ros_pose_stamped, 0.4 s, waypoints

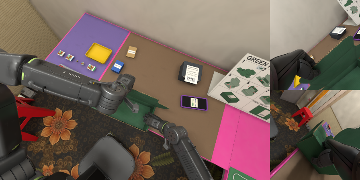R 500 -26 834, 23 12 -96, -31 95 5, 12, tips 13 38 103, 18 63 105, 3 63 105, -10 62 102, -23 63 92. L 517 142 1053, 3 1 -100, -96 -29 -3, 0, tips 13 -31 104, 18 -41 105, 4 -42 104, -10 -41 102, -22 -41 91. Base. Camera 390 22 1556, 26 18 -95, 64 -77 2
right_pose: {position: {x: 0.5001, y: -0.0259, z: 0.8344}, orientation: {x: -0.152, y: 0.979, z: 0.044, w: 0.126}}
right_gripper: {position: 0.0123}
right_thumb: {thumb_x: 0.0135, thumb_y: 0.0384, thumb_z: 0.1029}
right_index: {index_x: 0.0181, index_y: 0.0633, index_z: 0.1047}
right_middle: {middle_x: 0.0031, middle_y: 0.0633, middle_z: 0.1045}
right_ring: {ring_x: -0.0103, ring_y: 0.0624, ring_z: 0.1015}
right_little: {little_x: -0.0232, little_y: 0.0634, little_z: 0.0920}
left_pose: {position: {x: 0.5175, y: 0.1421, z: 1.0533}, orientation: {x: -0.802, y: 0.597, z: -0.010, w: 0.012}}
left_gripper: {position: 0.0000}
left_thumb: {thumb_x: 0.0130, thumb_y: -0.0306, thumb_z: 0.1042}
left_index: {index_x: 0.0176, index_y: -0.0412, index_z: 0.1051}
left_middle: {middle_x: 0.0036, middle_y: -0.0421, middle_z: 0.1042}
left_ring: {ring_x: -0.0102, ring_y: -0.0414, ring_z: 0.1022}
left_little: {little_x: -0.0225, little_y: -0.0409, little_z: 0.0912}
base: {forward: 0.0000, left: 0.0000, turn_left: 0.000}

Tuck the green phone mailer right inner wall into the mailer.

right_pose: {position: {x: 0.4995, y: -0.0251, z: 0.8317}, orientation: {x: -0.150, y: 0.980, z: 0.045, w: 0.126}}
right_gripper: {position: 0.0000}
right_thumb: {thumb_x: 0.0155, thumb_y: 0.0605, thumb_z: 0.0909}
right_index: {index_x: 0.0177, index_y: 0.0502, index_z: 0.1019}
right_middle: {middle_x: 0.0032, middle_y: 0.0569, middle_z: 0.1028}
right_ring: {ring_x: -0.0102, ring_y: 0.0587, ring_z: 0.1008}
right_little: {little_x: -0.0232, little_y: 0.0631, little_z: 0.0920}
left_pose: {position: {x: 0.5179, y: 0.1420, z: 1.0517}, orientation: {x: -0.803, y: 0.596, z: -0.009, w: 0.011}}
left_thumb: {thumb_x: 0.0152, thumb_y: -0.0460, thumb_z: 0.0983}
left_index: {index_x: 0.0171, index_y: -0.0368, index_z: 0.1033}
left_middle: {middle_x: 0.0037, middle_y: -0.0400, middle_z: 0.1032}
left_ring: {ring_x: -0.0100, ring_y: -0.0405, ring_z: 0.1018}
left_little: {little_x: -0.0230, little_y: -0.0399, little_z: 0.0908}
